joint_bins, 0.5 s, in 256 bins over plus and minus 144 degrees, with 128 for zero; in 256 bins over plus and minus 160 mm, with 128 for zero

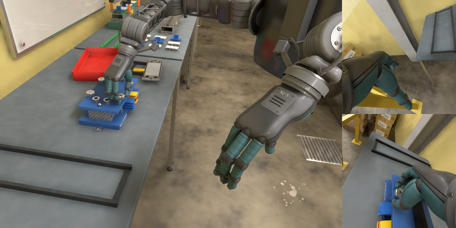R joints 77 76 -85 117 73 -50 20, 512 -286 84, -1 1 -100, 90 44 -1, 32, tips 15 23 124, 24 70 125, 7 70 125, -10 41 65. L joints 59 56 -39 126 57 -98 51, 496 236 229, 0 0 -100, -100 0 0, 96, tips 15 12 123, 21 -106 124, 4 -106 125, -12 -107 122. Torso joints 261. Base. Camera 792 433 533, -46 -69 -56, -85 53 5

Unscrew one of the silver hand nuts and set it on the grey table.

126 119 130 132 107 98 181 91 127 124 129 128 131 129 128 130 129 128 128 128 128 128 128 128 128 128 128 255 128 128 128 128 128 128 128 128 128 128 128 128 127 128 128 128
